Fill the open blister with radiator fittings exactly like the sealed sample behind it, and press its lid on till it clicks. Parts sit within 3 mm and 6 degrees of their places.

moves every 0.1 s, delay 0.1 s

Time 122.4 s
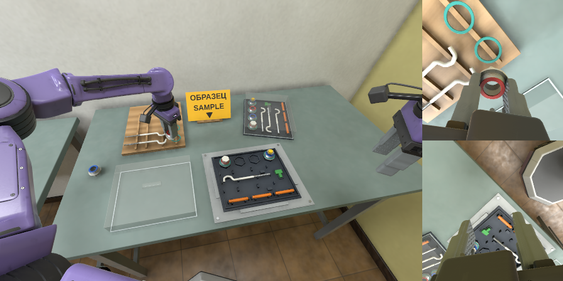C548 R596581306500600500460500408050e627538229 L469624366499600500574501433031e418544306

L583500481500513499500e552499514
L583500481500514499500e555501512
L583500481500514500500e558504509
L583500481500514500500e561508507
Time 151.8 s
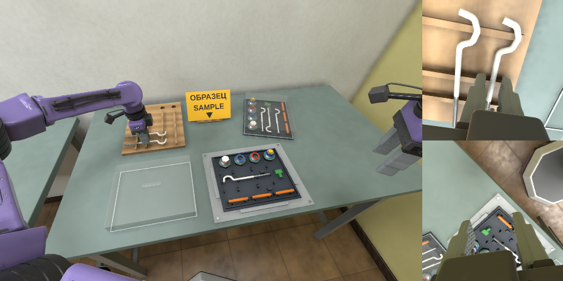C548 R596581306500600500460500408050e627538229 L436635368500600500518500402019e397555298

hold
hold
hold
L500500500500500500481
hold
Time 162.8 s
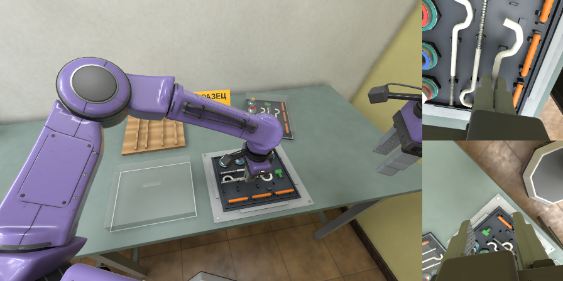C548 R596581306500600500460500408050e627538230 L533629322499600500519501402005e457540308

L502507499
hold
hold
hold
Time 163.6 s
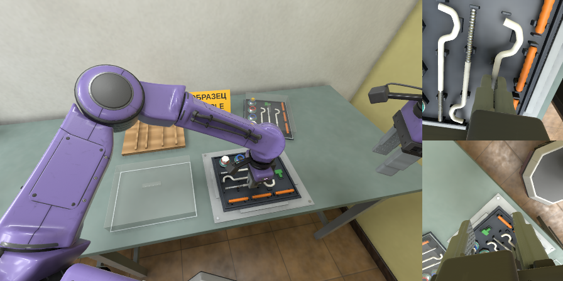C548 R596581306500600500460500408050e627538230 L535635321500600500519500402005e461542308

L500511500
hold
hold
L500501500
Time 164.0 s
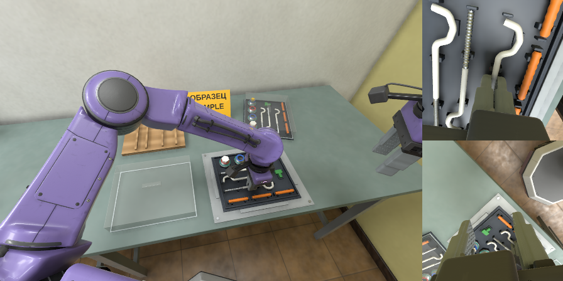C548 R596581306500600500460500408050e627538230 L535639321500600501519500402005e461545309

hold
hold
L500501500500500500510
hold
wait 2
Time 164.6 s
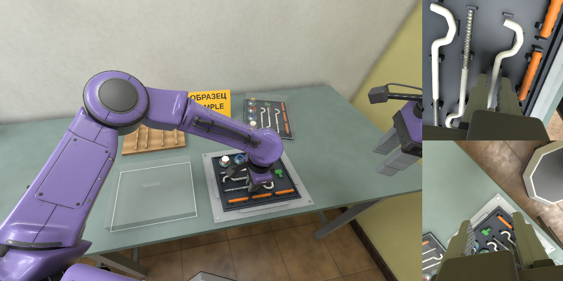C548 R596581306500600500460500408050e627538229 L535639321500600500519500402015e461545309

L500492500
L500479500
L493463500
L482451499
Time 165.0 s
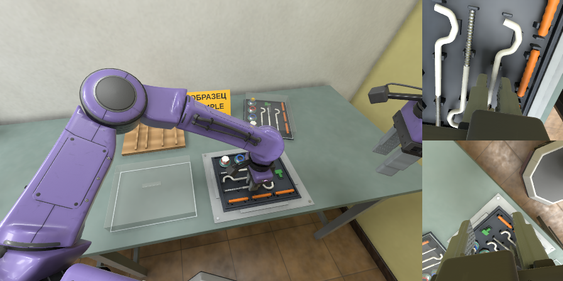C548 R596581306500600500460500408050e627538229 L535636321500600501519501402015e461544309

L463451498e456470493
L442462497e440474493
L426476497499500500510e427481492
L416489497e420488489
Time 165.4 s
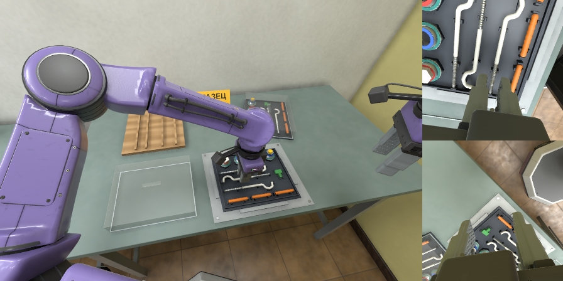C548 R596581306500600500460500408050e627538230 L523622320501600501519501402015e449535306

L412496496e417495484
L410499495e414502478
L409500495e414509471
L409501494e414517464
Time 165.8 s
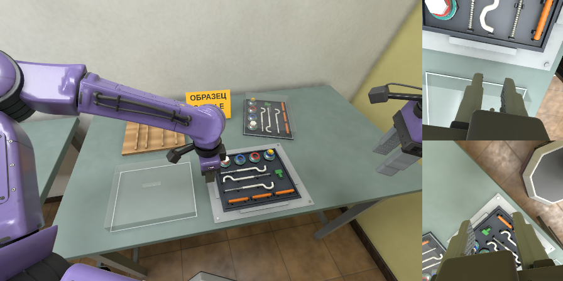C548 R596581306500600500460500408050e627538229 L496620319501600501519500402025e423532302

L410502494e415527457
L413503494e420536451
L425505495e433542454
L442507495e451540462
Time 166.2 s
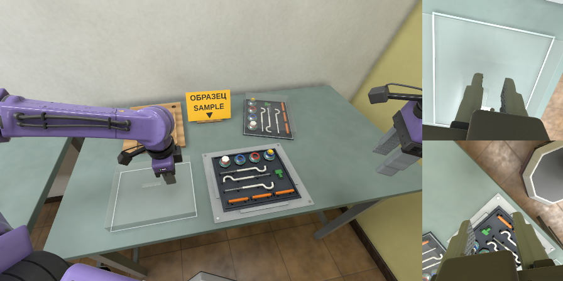C548 R596581306500600500460500408050e627538229 L467620318502600501519500402025e395539288

L463508497e471530476
L480506498e487517488
Le496507496
hold
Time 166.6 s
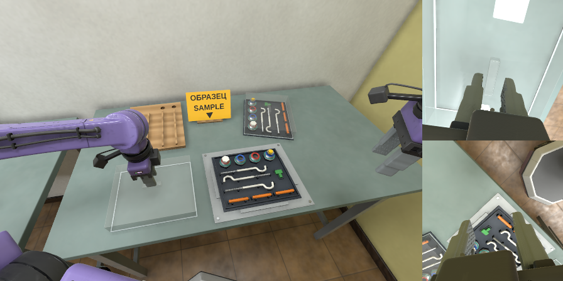C548 R596581306500600500460500408050e627538229 L455622317501600500519500402025e382551278

hold
hold
L500510500
L500519500500501501500
L500526500
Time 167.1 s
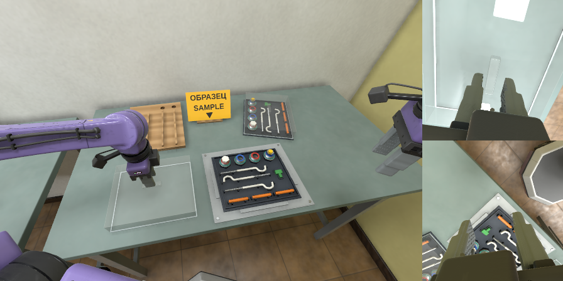C548 R596581306500600500460500408050e627538230 L455622317500600500519500402025e382551278

L500525500
L500518500
hold
hold
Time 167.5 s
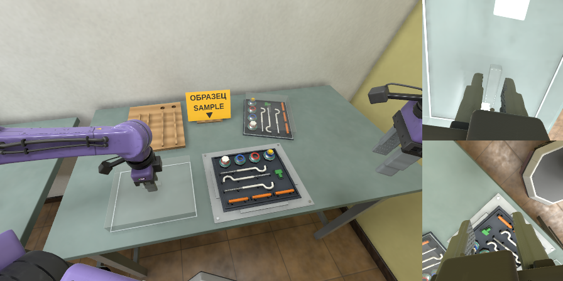C548 R596581306500600500460500408050e627538229 L455630317499600500518500402025e383552280

hold
hold
L500500500500500500474
hold
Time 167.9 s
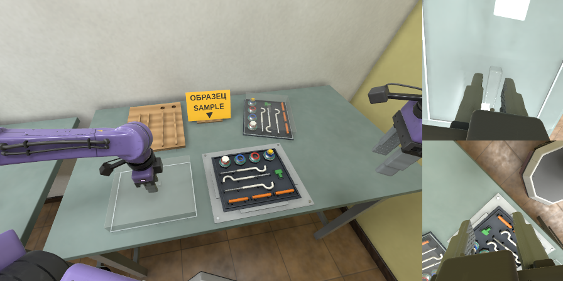C548 R596581306500600500460500408050e627538230 L455631317499600500518500402025e383552281

hold
hold
L501493500
L501482500
L506467501
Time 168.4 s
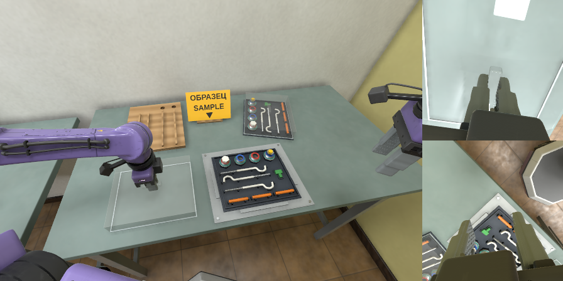C548 R596581306500600500460500408050e627538229 L455631317500600500518500402013e383552280

L516455502e510478502
L532454505
L550462509500499500500
L565476512
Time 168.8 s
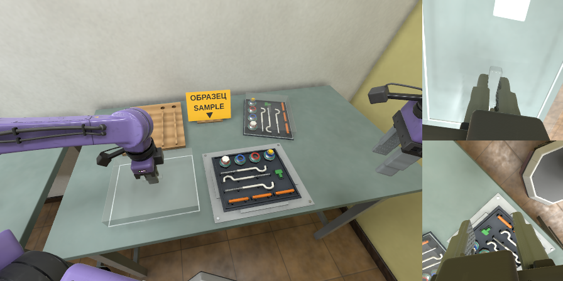C548 R596581306500600500460500408050e627538230 L459619318499600500518500402013e386546281

L576488513e569463540
L581496513e574475540
L582499513
L582500514
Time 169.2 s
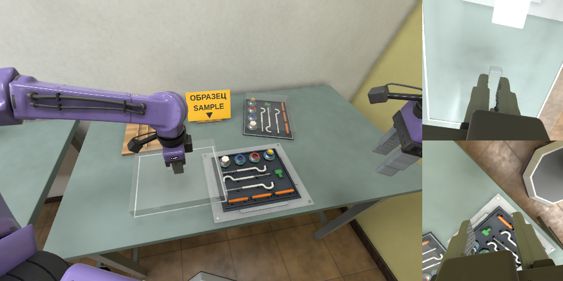C548 R596581306500600500460500408050e627538229 L480613322498600500519500402013e406532293

L583500514
L583501514e576504521
L583501514e575511517
L581502514e573516513
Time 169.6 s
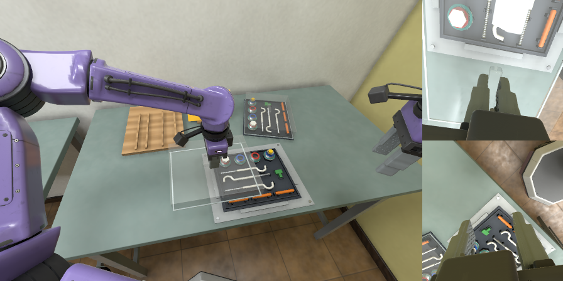C548 R596581306500600500460500408050e627538229 L506613326498600500519500402013e432529302

L578504514e572520508
L568510512
L552518509
L534525506
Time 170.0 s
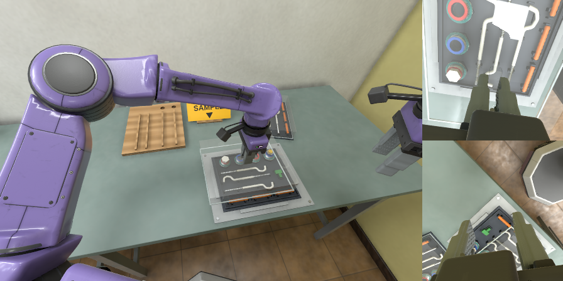C548 R596581306500600500460500408050e627538229 L531614331498600499519500402013e455535306

L517528504
L506524503
hold
L499507501
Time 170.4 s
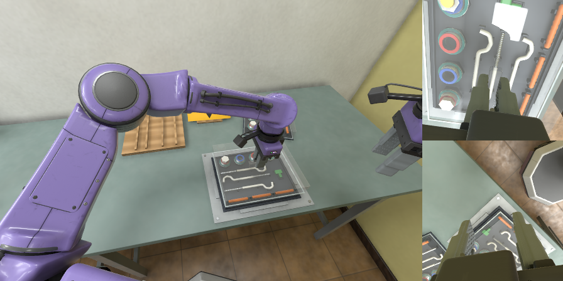C548 R596581306500600500460500408050e627538229 L539622332499600500519500402013e464541306

hold
hold
hold
hold
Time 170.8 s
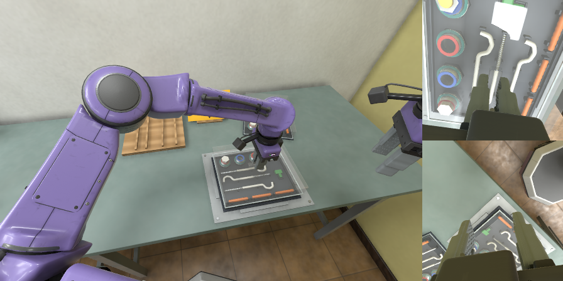C548 R596581306500600500460500408050e627538229 L539624333500600500519500402013e464542307

hold
L499505501
L499511501
L499515501
L499515501
L500511501
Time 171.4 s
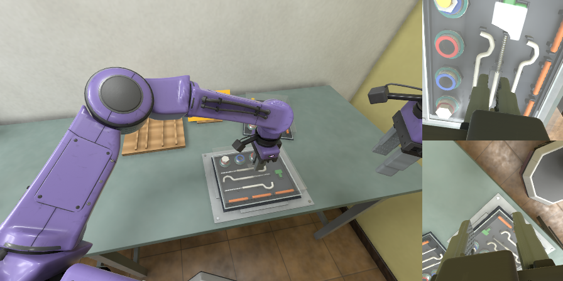C548 R596581306500600500460500408050e627538230 L539626333500600500519500402013e465543307

L500506500
hold
hold
hold
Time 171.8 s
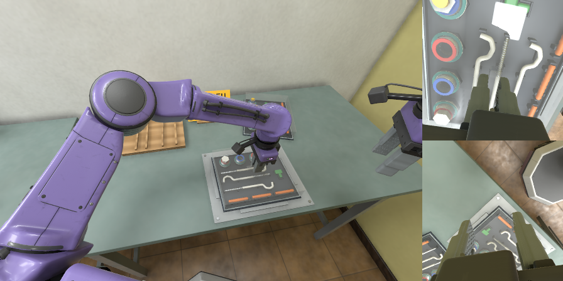C548 R596581306500600500460500408050e627538230 L539629333500600500519500402013e465544308

L500503500
L500505500
L500508500
L500511500e499508503
Le499508503
hold
L499506500
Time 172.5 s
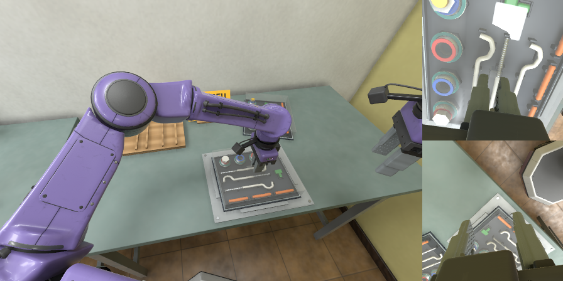C548 R596581306500600500460500408050e627538230 L539629334500600500519500402013e465545308

L499503500
L500500500
L500497500
hold
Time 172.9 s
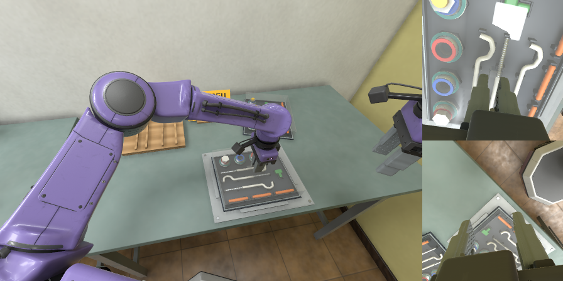C548 R596581306500600500460500408050e627538230 L539629333500600500519500402013e465545308

hold
hold
L500497500500500500521
hold
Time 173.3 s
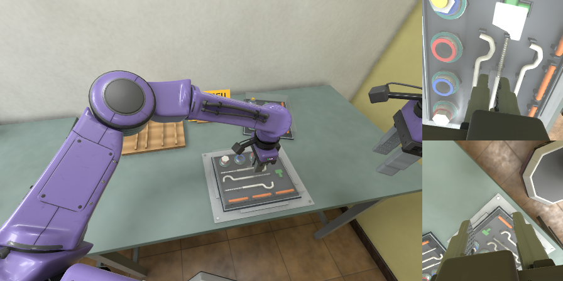C548 R596581306500600500460500408050e627538229 L539629333500600500519500402013e465545308

hold
hold
L499498500
L499488500
L499474500
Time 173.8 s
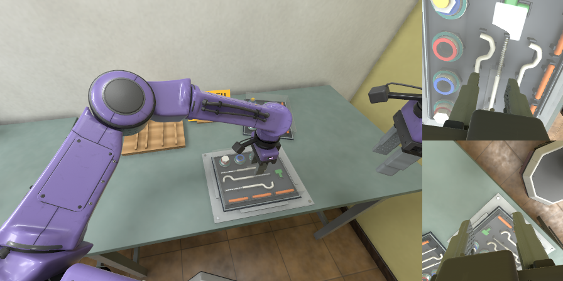C548 R596581306500600500460500408050e627538229 L539628333500600500519500402034e465544308

L497457500
L493445500
L483439500500499500500e477472492
L470441501
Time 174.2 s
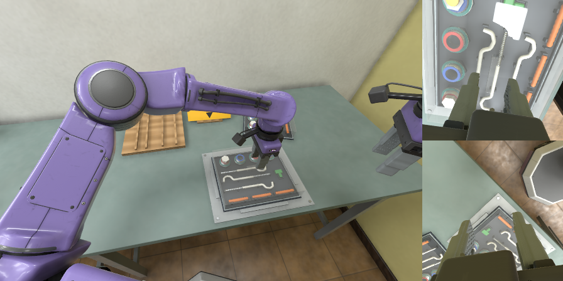C548 R596581306500600500460500408050e627538229 L538617333500600500519501402034e462539306

L452453503499497500500
L437467504499496500500
L425482505499495500500e431484493
L419492504499495500500e426492491
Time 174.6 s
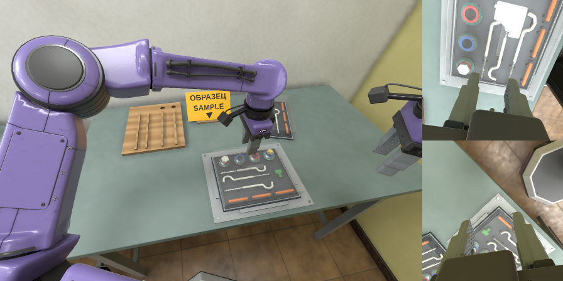C548 R596581306500600500460500408050e627538230 L526601334500600501522501402034e449530303

L416498504499495501500e425498488
L415500504500495501500e427503484
L416501504500495501500e429507480
L416501504500495501500e430512476
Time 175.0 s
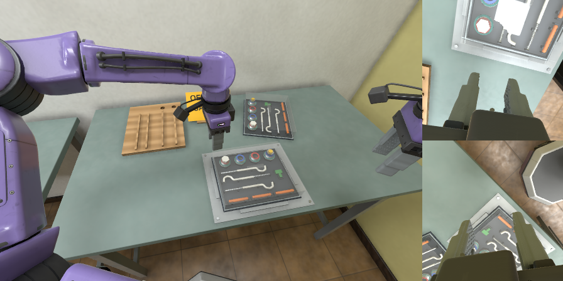C548 R596581306500600500460500408050e627538229 L500599335501600501527500404034e426528299

L416502504499495501500e433517473
L416501504499495501500e436522470
L417502504499495501500
L422501503499495501500
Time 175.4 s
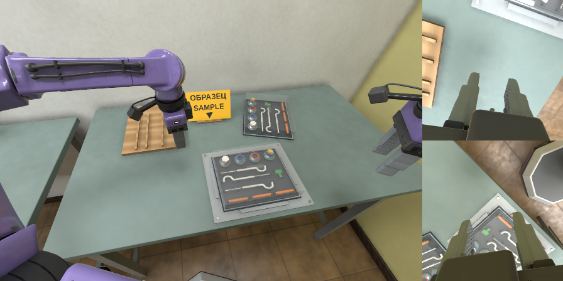C548 R596581306500600500460500408050e627538230 L474599336501600501532500405034e404533291

L436502503499496501500
L454501502
L473502501
L487501500500499501500
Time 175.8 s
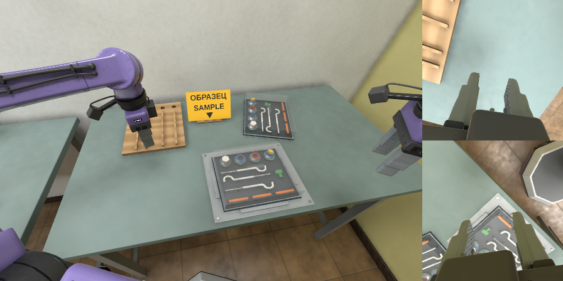C548 R596581306500600500460500408050e627538230 L453599337501600500537500407034e389541282

L495501500
hold
hold
hold
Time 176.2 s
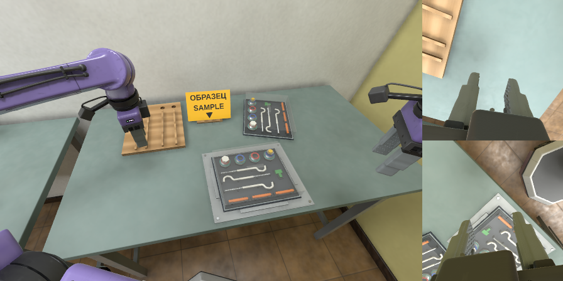C548 R596581306500600500460500408050e627538229 L449599337501600500538500407034e387542280

hold
hold
hold
hold
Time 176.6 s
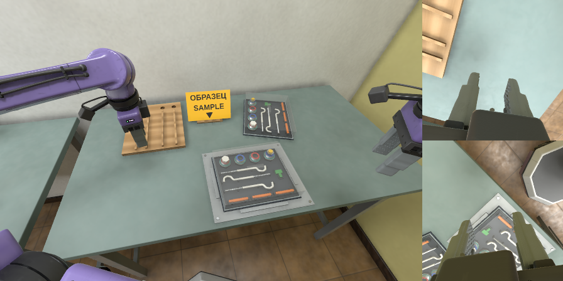C548 R596581306500600500460500408050e627538229 L449599337500600500538500407034e387542280

hold
hold
hold
hold
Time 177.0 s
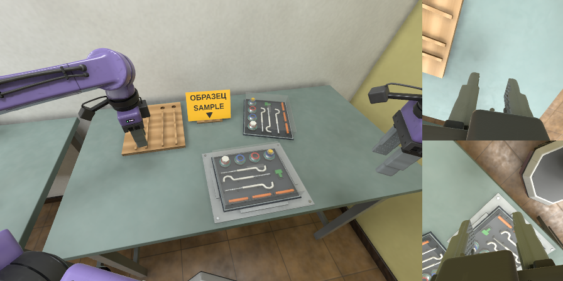C548 R596581306500600500460500408050e627538229 L449599337500600500538500407034e387542280

done
